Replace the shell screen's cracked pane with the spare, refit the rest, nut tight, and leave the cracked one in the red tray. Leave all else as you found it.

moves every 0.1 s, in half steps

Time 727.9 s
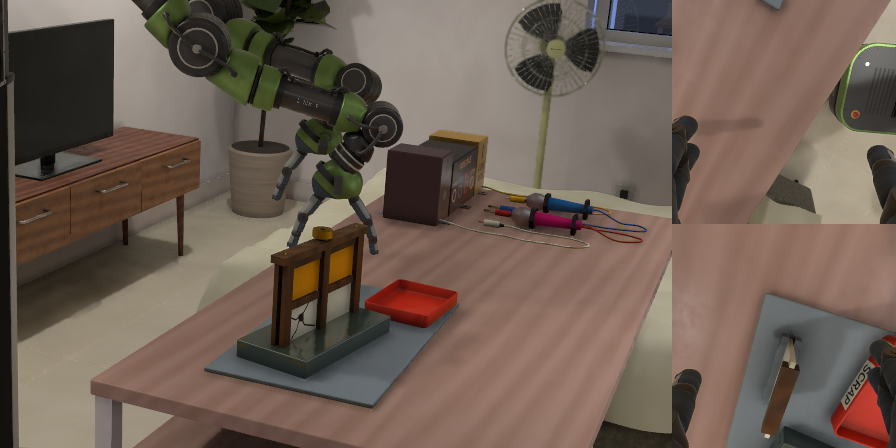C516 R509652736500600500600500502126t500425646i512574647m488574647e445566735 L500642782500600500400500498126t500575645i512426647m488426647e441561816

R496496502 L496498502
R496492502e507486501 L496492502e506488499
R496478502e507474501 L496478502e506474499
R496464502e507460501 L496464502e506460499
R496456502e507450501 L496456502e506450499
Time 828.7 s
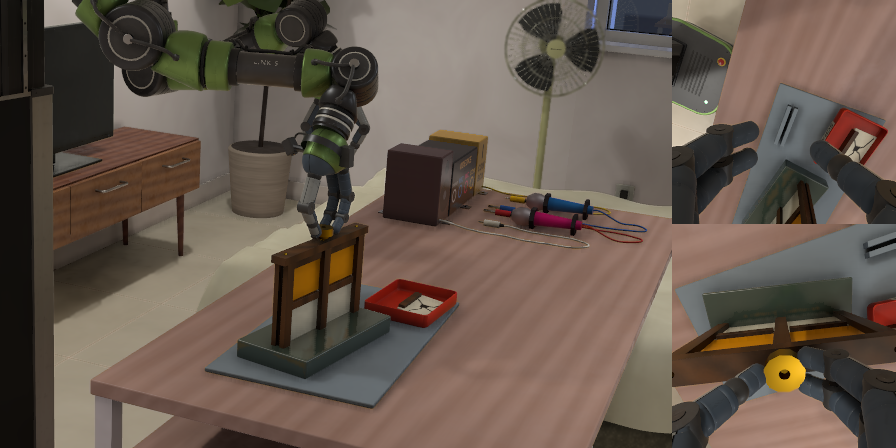C516 R504624667502600502563497577022t500479644i512519646m488517645e428555689 L507611746500600500599500488040t500529646i512472647m488472646e419586789

R496498502499642503500
R496498502501642502500
R495498503501642502500
R495496503503642501500
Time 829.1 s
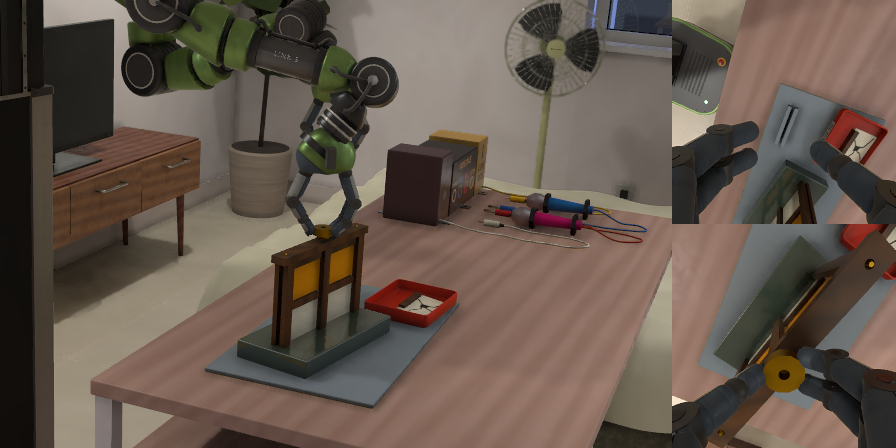C516 R503624667502600500599498510022t500479644i512518646m488517645e439540683 L506611746500600500599500488040t500529646i512472647m488472646e419586789

R497496504501642502500
R497498504502642499500
R497498504502642499500
R497498504502642499500
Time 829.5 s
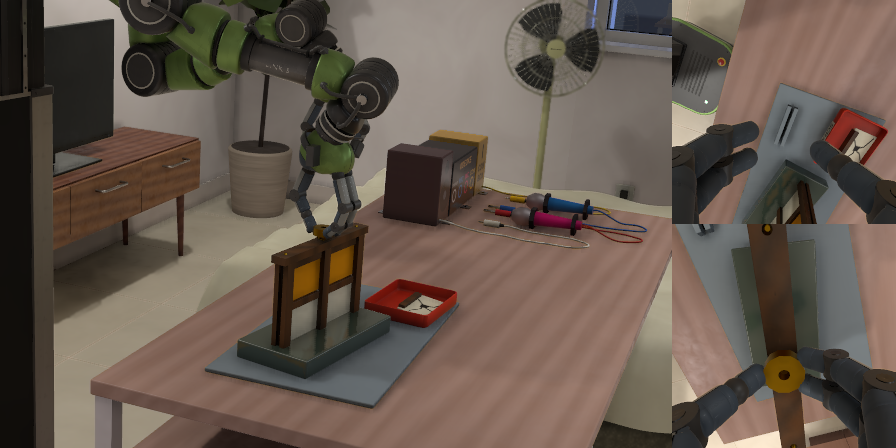C516 R503624667501600498577497437022t500479644i512519646m488517645e435544677 L507611746500600500599500488040t500529646i512472647m488472646e419586789

R499498503502642499500
R499498503502642499500
R501498502501642497500
R501498502501642497500
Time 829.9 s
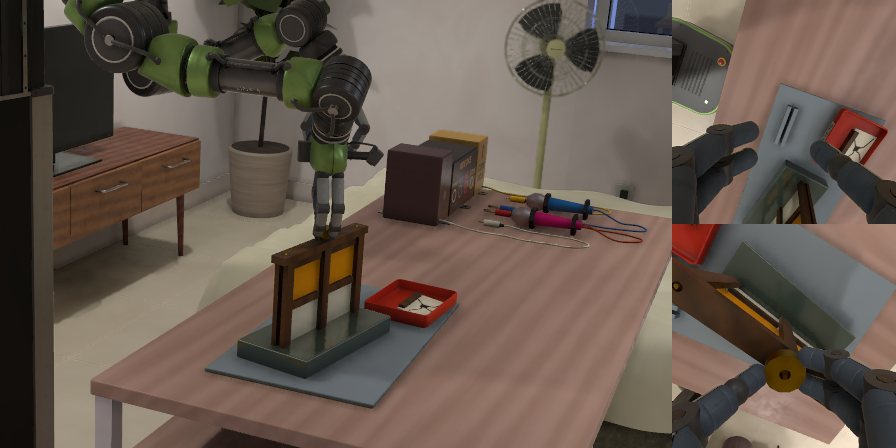C516 R503624667500600497520497402022t500479644i512519646m488518645e423558677 L507611746500600500599500488040t500529646i512472647m488472646e419586789

R500498500501642497500
R500498500503642496500
R500498500501642497500
R500498500501642497500
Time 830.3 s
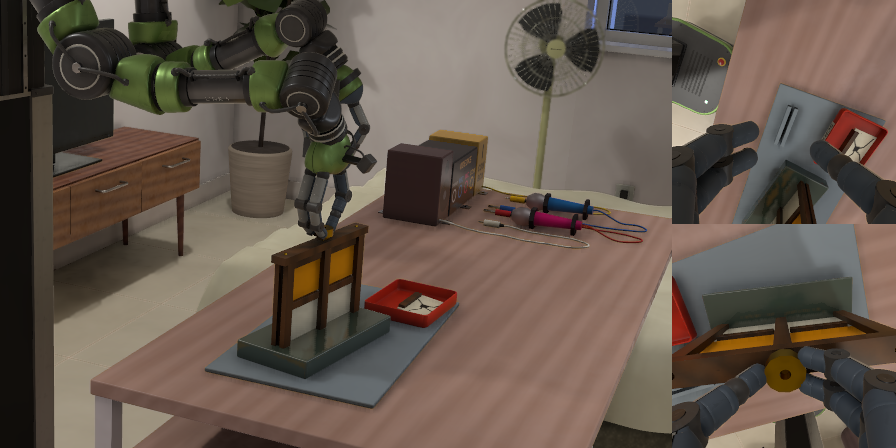C516 R504624667498600498444497417022t500479644i512519646m488518645e411569680 L507611746500600500599500488040t500529646i512472647m488472646e419586789

R499498498501638497500
R499498498500624496500
R499498498500604496500t500510497i500493498m500494498
R499498498499574498500t500503499i500498499m500498499
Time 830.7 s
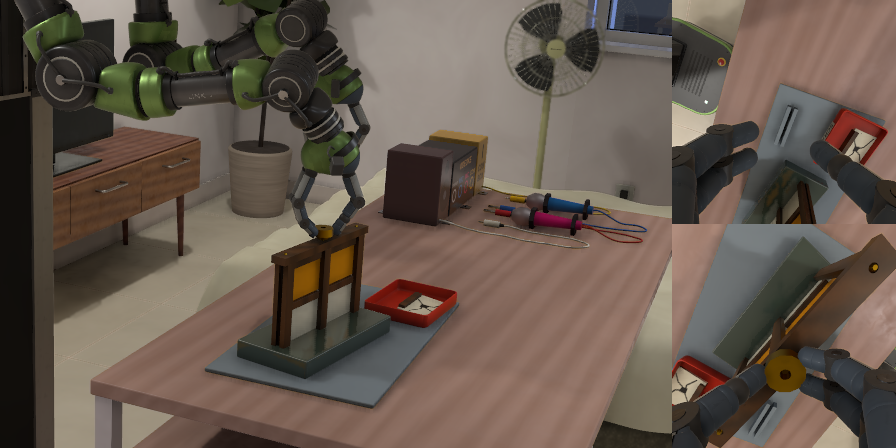C516 R504624667498600500401498484022t500479644i512519646m488518645e404574685 L507611746500600500599500488040t500529646i512472647m488472646e419586789

R497498499499546498500t500499500i500501500m500501500
R497498499500524500500t500498500i500502500m500502500
Rt500497500i500503500m500503500
Rt500496500i500504500m500504500
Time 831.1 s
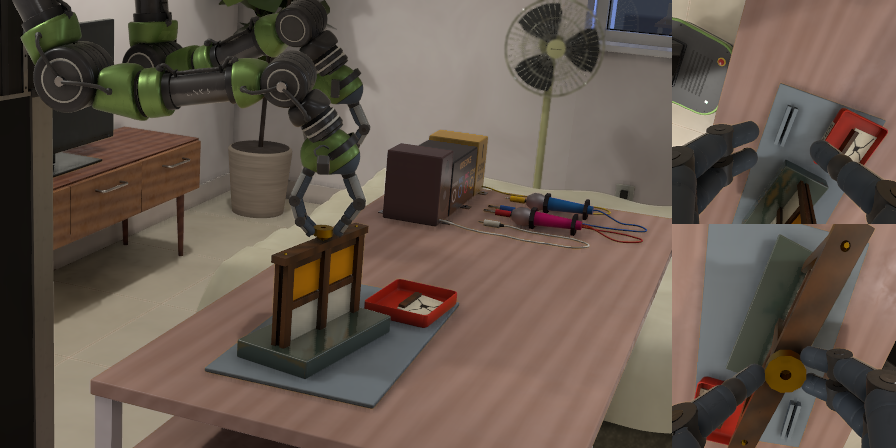C516 R504624667498600500400498505027t500477644i512522646m488521646e403575686 L507611746500600500599500488040t500529646i512472647m488472646e419586789

hold
Ri500503500m500504500
Rt500498501i500503501m500504501
hold
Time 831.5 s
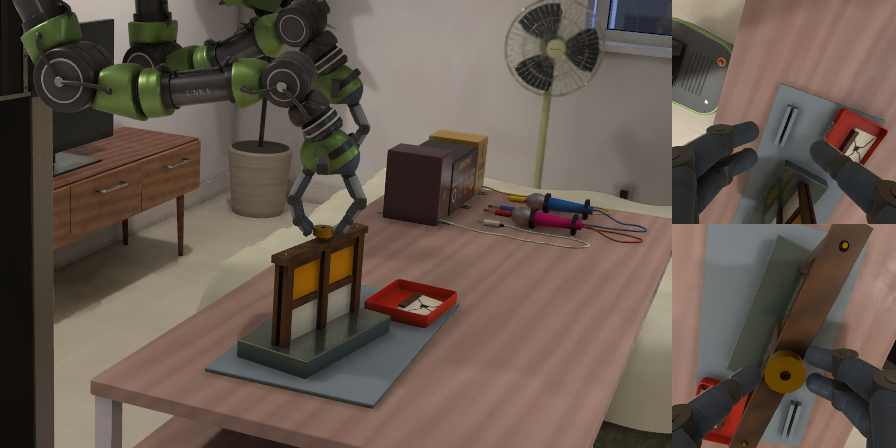C516 R504624667498600500400498505035t500473645i512525646m488525646e403575686 L507611746500600500599500488040t500529646i512472647m488472646e419586789

R498498501500494500500t500498501
R498498501500472500500i500501500
R498498501500444500500m500501500
R496496502500410500500
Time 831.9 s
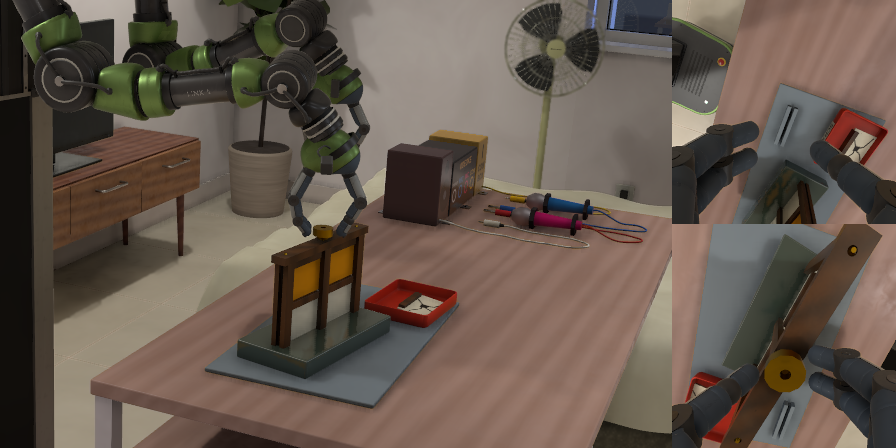C516 R504624667498600500400498498038t500472646i512527647m488526646e403574686 L507611746500600500599500488040t500529646i512472647m488472646e419586789

R496496502500384500500
R498496501502368499500
R501496502502362499500
R499498503502360499500
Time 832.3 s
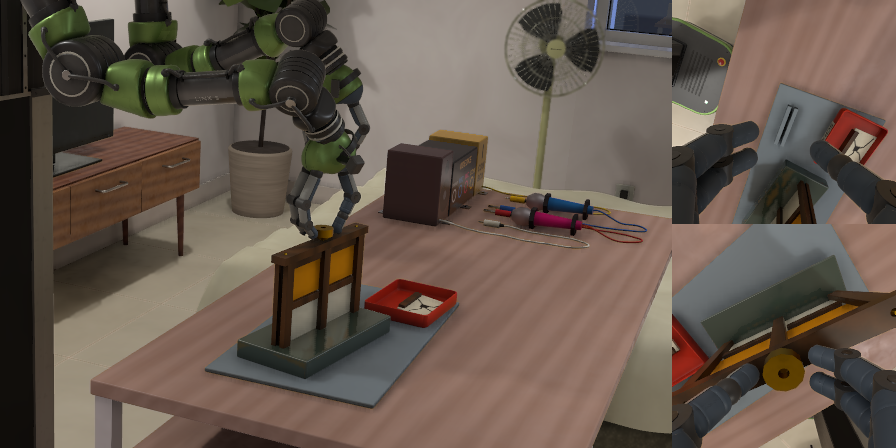C516 R503624667498600498427497432038t500472646i512527647m488527646e409570681 L507611746500600500599500488040t500529646i512472647m488472646e419586789

R499496503502360499500
R498496501502360499500
R498496501502360499500
R496496502502360499500
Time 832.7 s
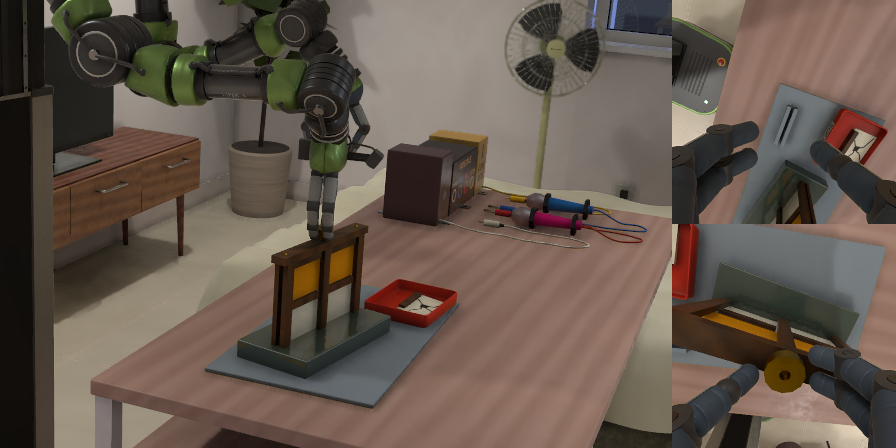C516 R504624667500600497496497400038t500472646i512527647m488527646e420561677 L507611746500600500599500488040t500529646i512472647m488472646e419586789

R496496502503360501500
R496496502501360502500
R495496503501360502500
R495496503501360502500
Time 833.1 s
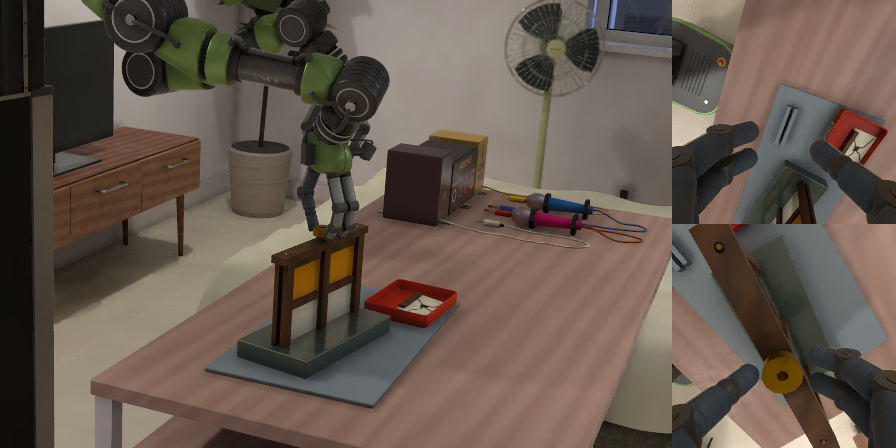C516 R504624667502600498568497426038t500472646i512527647m488527646e433547677 L507611746500600500599500488040t500529646i512472647m488472646e419586789

R493496504501360502500
R494494501501360502500
R492496502500360500500
R493496499500360500500
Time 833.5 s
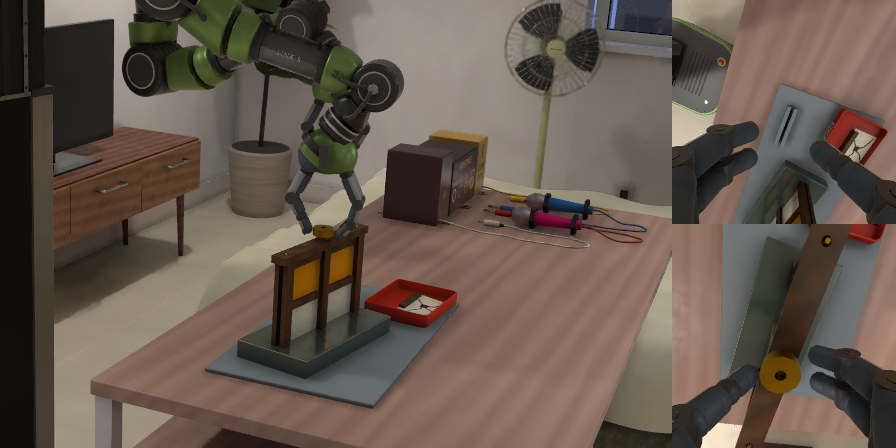C516 R504624667502600500600498496039t500472646i512527647m488527646e440537681 L507611746500600500599500488040t500529646i512472647m488472646e419586789

R491498500498360501500
R493496499498360501500
R493498499498360501500
R495498498498360501500
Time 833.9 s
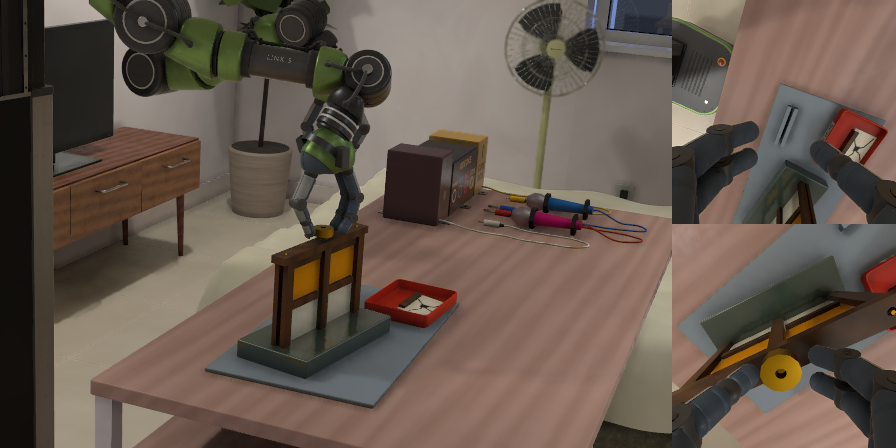C516 R504624667502600502580497560039t500472646i512527647m488527646e431552688 L507611746500600500599500488040t500529646i512472647m488472646e419586789

R495498498498360501500
R496498500497360499500
R496500500497362499500
R495500498497376499500
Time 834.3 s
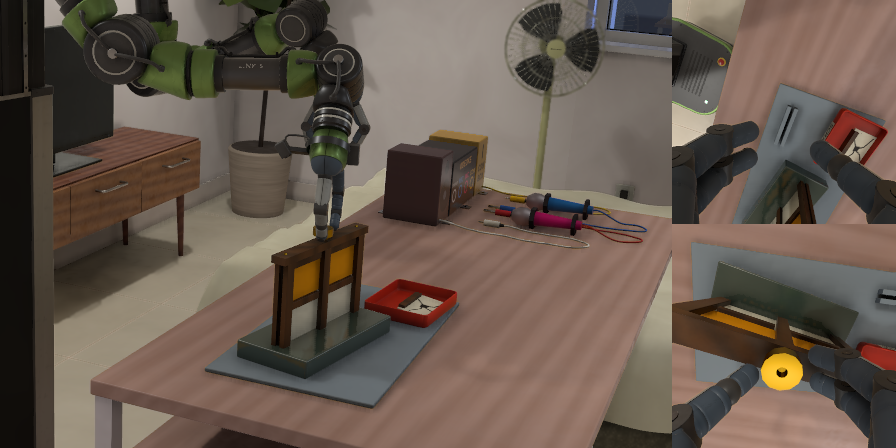C516 R504624667500600503505497600039t500472646i512527647m488527646e418565691 L507611746500600500599500488040t500529646i512472647m488472646e419586789

R496500497497396499500t500505500i500495500m500496500
R496500497499428498500m500490500
R497500499500454500500t500505500i500495500m500495500
Rt500505500i500495500m500495500
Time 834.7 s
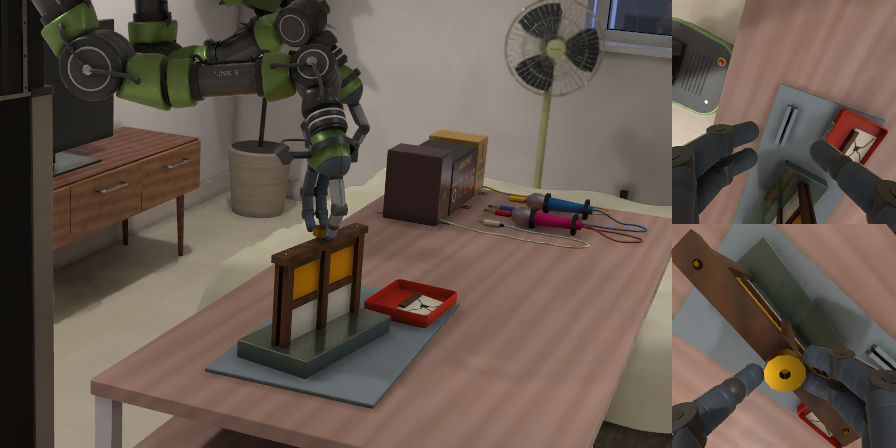C516 R504624667499600501457498590029t500476646i512523647m488521647e411570691 L507611746500600500599500488040t500529646i512472647m488472646e419586789

R498498501t500505500i500495500m500497500
Rt500506498i500496499m500495499
Rt500511496i500493497m500491497
Rt500515493i500489495m500487495
Ri500490496
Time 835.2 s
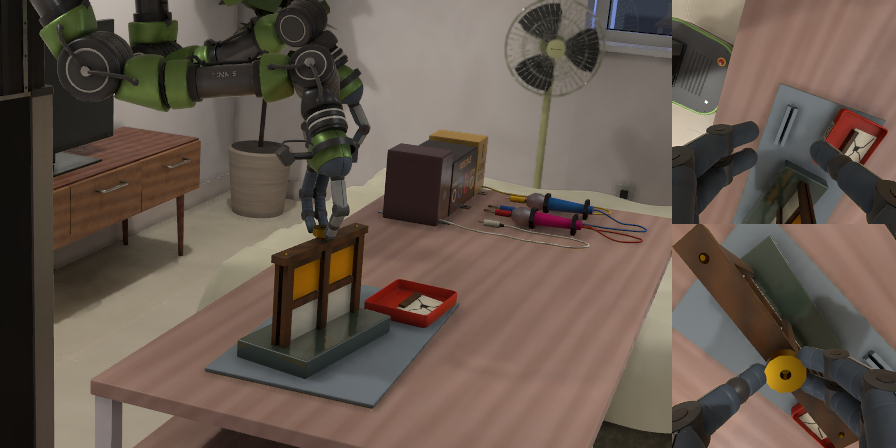C516 R504624667499600502454498589023t500480645i512519646m488519646e410571691 L507611746500600500599500488040t500529646i512472647m488472646e419586789

Rt500516494i500489497m500487496
Rt500515495
R497494504
Rm500487496
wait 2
R496496502499526498500
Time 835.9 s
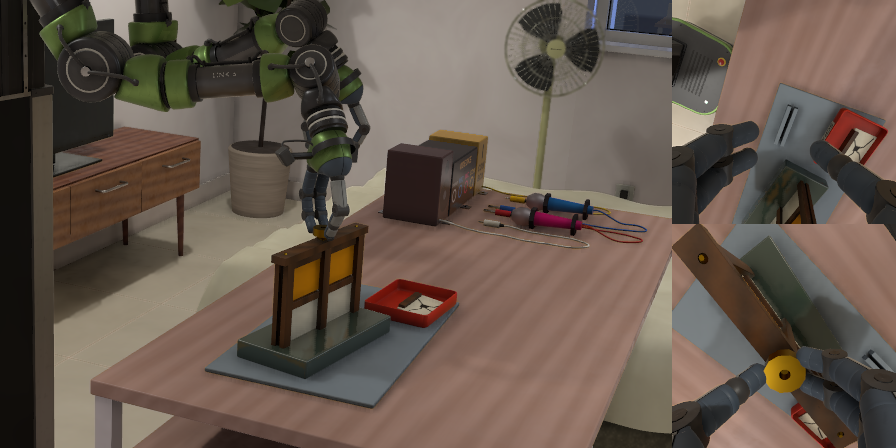C516 R504624667498600502454498589022t500479645i512518646m488518646e410571691 L507611745500600500599500488040t500529646i512472647m488472646e419586789

R496496502499556498500
R496496502500592500500
R496496502500618500500
R496496502500634500500
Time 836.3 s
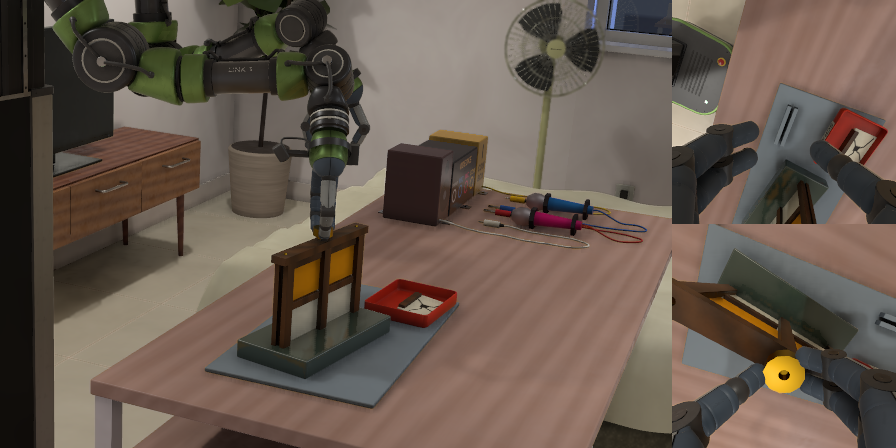C516 R504624667500600503502497600022t500479645i512517646m488518646e416567691 L507611745500600500599500488040t500529646i512472647m488472646e419586789

R496496502498640501500
R496496502498640501500
R496496502498642501500
R496496502500642500500
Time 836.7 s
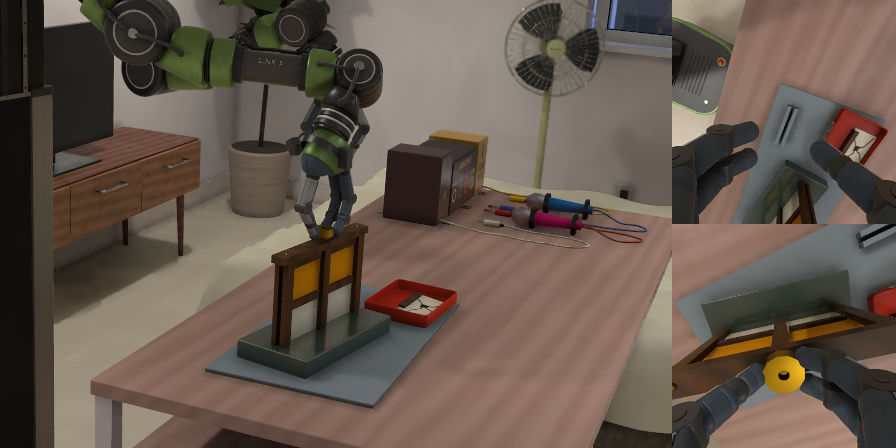C516 R504624667502600502572497570022t500479645i512517646m488518646e429555689 L507611745500600500599500488040t500529646i512472647m488472646e419586789

R496496502501642502500
R496496502501642502500i500492497
R496494502501642502500e560390451
R495494503501642502500
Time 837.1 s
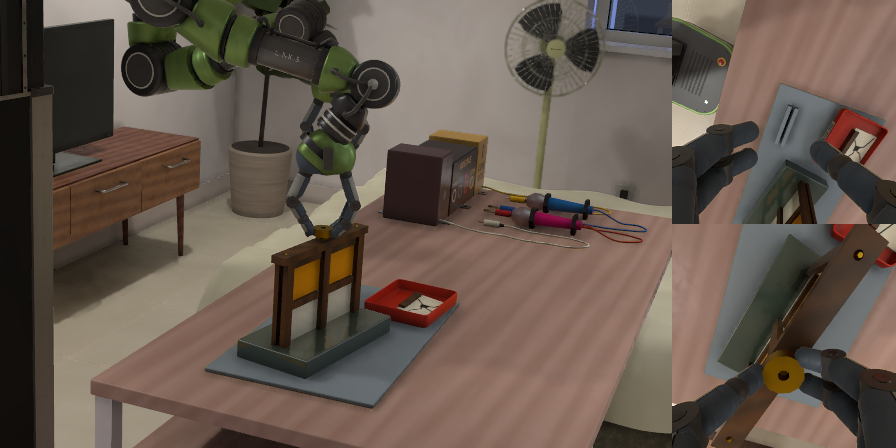C516 R504624667503600500600497499022t500478645i512517646m488518646e439539683 L506611746500600500599500488040t500529646i512472647m488472646e419586789

R497494504501642502500
R497496504503642501500
R497496504502642499500
R497496504502642499500
